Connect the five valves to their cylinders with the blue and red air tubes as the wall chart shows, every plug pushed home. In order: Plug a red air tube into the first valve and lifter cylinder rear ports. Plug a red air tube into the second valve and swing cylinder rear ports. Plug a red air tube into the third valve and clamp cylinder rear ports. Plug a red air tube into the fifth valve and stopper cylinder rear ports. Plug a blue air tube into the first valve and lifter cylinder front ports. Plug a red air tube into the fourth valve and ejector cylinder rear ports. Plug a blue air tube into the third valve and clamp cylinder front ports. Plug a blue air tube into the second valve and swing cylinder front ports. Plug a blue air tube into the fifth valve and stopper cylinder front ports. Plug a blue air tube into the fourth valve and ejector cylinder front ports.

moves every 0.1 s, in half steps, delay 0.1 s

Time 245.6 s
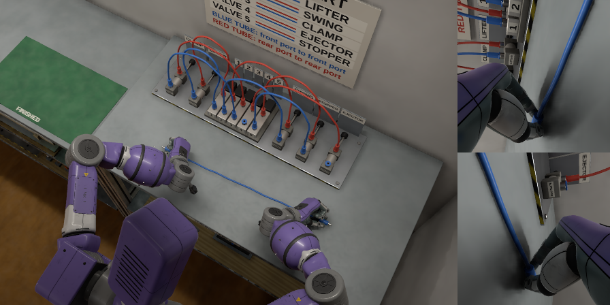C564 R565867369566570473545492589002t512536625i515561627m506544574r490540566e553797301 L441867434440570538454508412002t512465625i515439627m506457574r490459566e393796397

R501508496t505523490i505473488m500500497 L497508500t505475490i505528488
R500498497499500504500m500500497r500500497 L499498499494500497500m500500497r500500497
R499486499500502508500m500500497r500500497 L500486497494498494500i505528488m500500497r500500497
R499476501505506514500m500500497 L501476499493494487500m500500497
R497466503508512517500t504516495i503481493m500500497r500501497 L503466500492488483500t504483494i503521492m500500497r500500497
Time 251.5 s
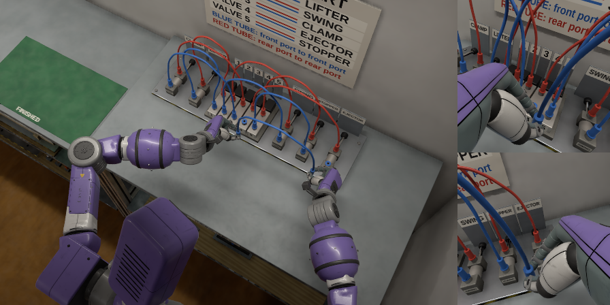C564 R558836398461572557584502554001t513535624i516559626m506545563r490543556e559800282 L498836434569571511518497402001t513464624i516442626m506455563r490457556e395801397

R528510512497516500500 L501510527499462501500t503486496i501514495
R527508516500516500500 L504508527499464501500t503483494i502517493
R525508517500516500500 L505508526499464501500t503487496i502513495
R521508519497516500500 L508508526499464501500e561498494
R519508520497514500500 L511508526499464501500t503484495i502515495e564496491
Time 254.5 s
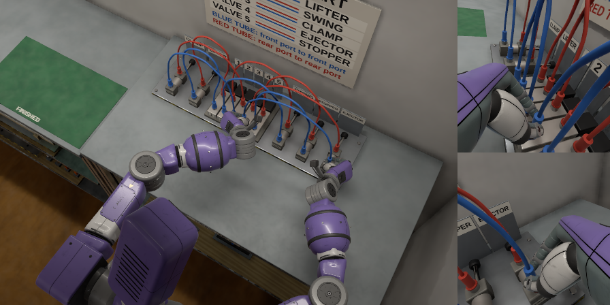C564 R573847413481573566597504524001t513535624i516559626m506545563r490543556e553805300 L504847453542573554583493444001t513464624i516441626m506455563r490457556e435807388

R500506500t502519494i503482494 L500506500t504476491i504523490
R500512500t503523491i504478491 L501512501t504481493i503519493
R500520500t503526489i504474489 L501520501t504479492i503520492
R500526500t504529487i505471487 L501524501t504476490i504523490e504504499
R501526501t505531485i506469484 L501526499499500501500t504473488i505526488
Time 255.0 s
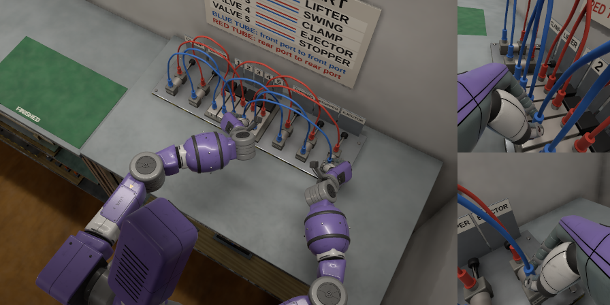C564 R573849413481572566597504524000t513537624i517558626m506545563r490543556e553806300 L504848454542573554583493445001t513464624i516442626m506455563r490457556e436808388

R501528501t505532484i505467483 L503528500t504470486i506529486
R501528501 Lt504467484i504532483
Lt504466483i505533482
R501510501 L501508501t504466484
R501500501 L501496501
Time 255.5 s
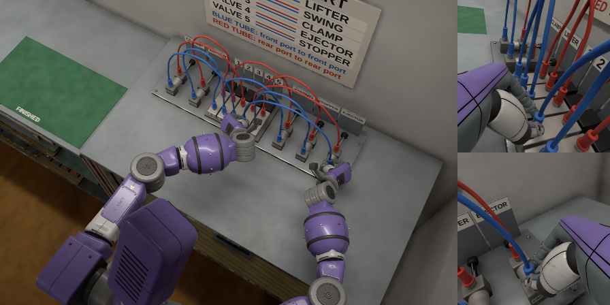C564 R573850413481572567597503524000t513537624i516559626m506545563r490543556e553808300 L504850453542573554583494445000t514464624i517442626m506455563r490457556e436808388

R501496501 L501494501
hold
Lt505471487i504528486r500500499
Rt505527488i505472487r500500499 Lt505478491i503521491
Rt504519493i503480492m500500499 Lt505475489i503524489
Rt504515495i503484494 Lt506471487i504528487
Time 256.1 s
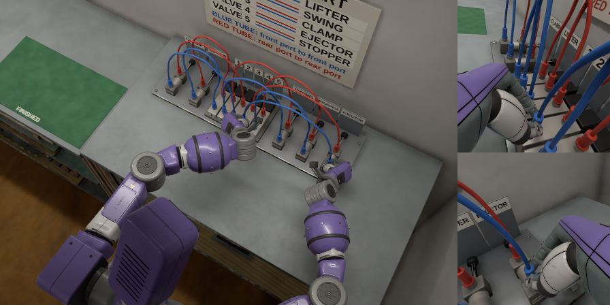C564 R573850413481573566597504524000t512537624i516559626m506545563r490543555e553807300 L504849453541574553583494445000t512464624i517442626m506455563r490457555e436808388

Rt502509497i502490497 Lt503482494i502517494
Rt501502499i501498499m500500501 Lt500497499i499503499
Rt500500499i500501500m500500501r500500501 Lt500501500i499500500
Rt500500499i500501500 Lt501502500i500499500
Rt500499500i500502500 Lt501502500i500498500
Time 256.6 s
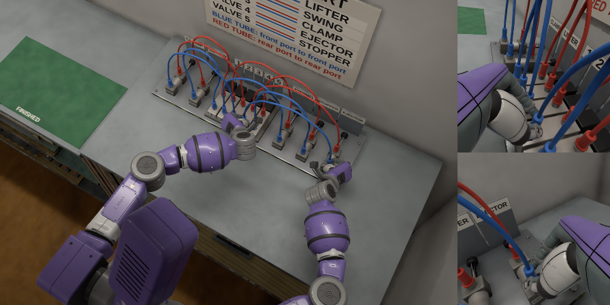C564 R573850413481573566597504524004t512534624i516560626m506545563r490543556e553807300 L504849453541574554583494445003t511466624i516440627m506455563r490457555e436807388

Rt500499500i499502500 Lt501502500
Rt501494500i499507499m500499503r500499503 Lt502507500i500494499m500501503r500501503
Rt502493500i499506499r500499505 Li499494499m500500504r500503506
Rt502495501i499504500m500499507r500499505 Lt502505500m500503506r500502508
Rt502498501i500501500m500500505r500499505 Li499498500m500501507r500502506
R500496494r500499504 L496498496t501500500m500500504r500500505
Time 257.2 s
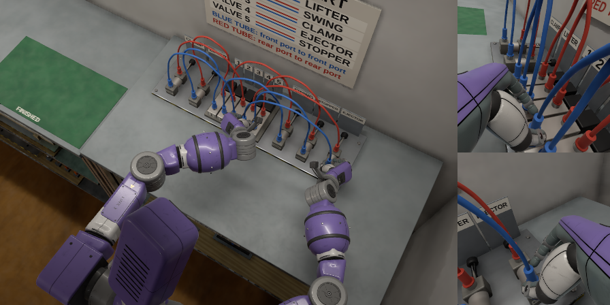C564 R573849413481573566597504524013t514527624i515567626m507544568r490542561e553807300 L504849453541574554583494445012t514473624i516434625m506457568r490459562e436807388

R503488477t501500500m500500502r500498504 L486490483m500499504
R501478460m500500502e516482459 L474480470500502500500r500500502
R490472446m500500502e519478445 L464474457500506500500
R480470442m500500502r500500501 L461472454501514499500m500500502
R475476449500498500500m500500502 L464478460503526500500
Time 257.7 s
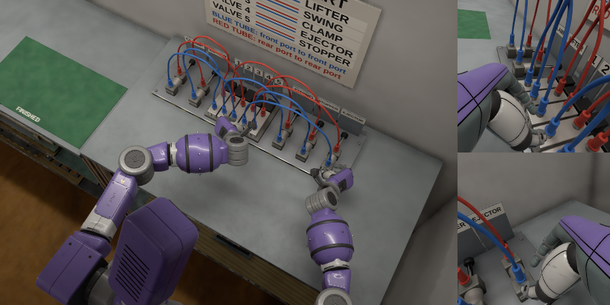C564 R572845404481573566597504523013t515527624i515567625m507544572r490540566e556804292 L498845446543573553581494442013t514473624i515433626m507457573r490460566e428805391

R475480460501498499500 L468482467503534500500
R472484466m500500502 L469482471503538500500e416484517
R471484467501500499500 L469482471503538500500e416482511
R471484467501500499500 L469484471503538500500
R471482467501500499500 L469484471503538500500
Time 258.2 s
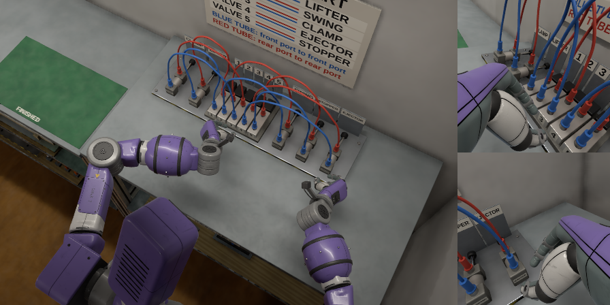C564 R565840394482572567597502524013t515527624i515567625m507544574r490540566e559803281 L491840437557572540560496420013t514473624i515433626m507457574r490460566e406802397

R471484467501500499500 L471484473503536500500
R472484468 L474482473504536501500
R475486471501500499500 L475484474504534501500
R478488477 L479488478503528500500
R485492481e502492482 L482492484501520499500
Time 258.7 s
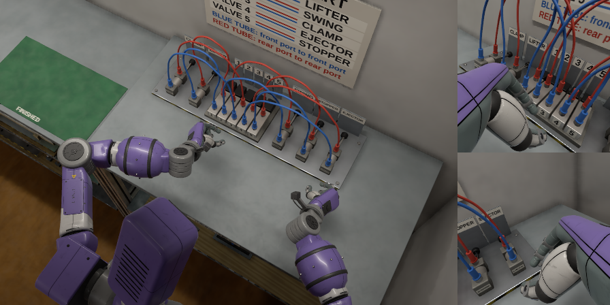C564 R558835386483571568597500524013t515527624i515567625m507544574r490540566e560802274 L484835430567571523532500405013t514473624i515433626m507457574r490460566e387801396

R490494487e502492487 L489494488500514500500
Re499494496 Le487492498
R499500499500500500500
hold
hold
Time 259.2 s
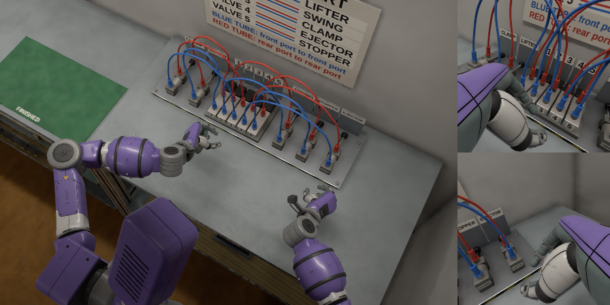C564 R556834383483571568597500524013t515527624i515567625m507544574r490540566e560801272 L482834428568571517524500403013t514473624i515433626m507457574r490460566e380799395

hold
hold
hold
hold
hold
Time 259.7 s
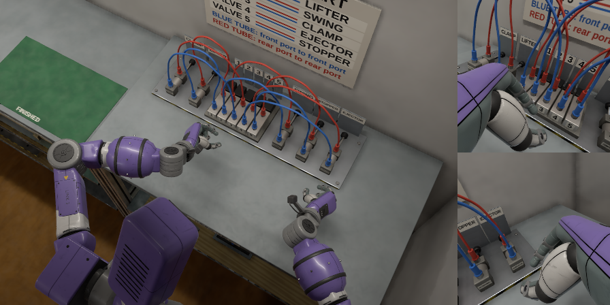C564 R556834383483571568597500524013t515527624i515567625m507544574r490540566e560801272 L482834428568571517525500403013t514473624i515433626m507457574r490460566e380800395

hold
hold
hold
hold
hold
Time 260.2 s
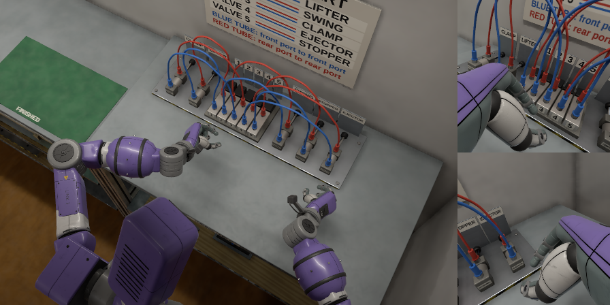C564 R556834383483571568597500524013t515527624i515567625m507544574r490540566e560801272 L482834428568571517525500403013t514473624i515433626m507457574r490460566e380800395

done
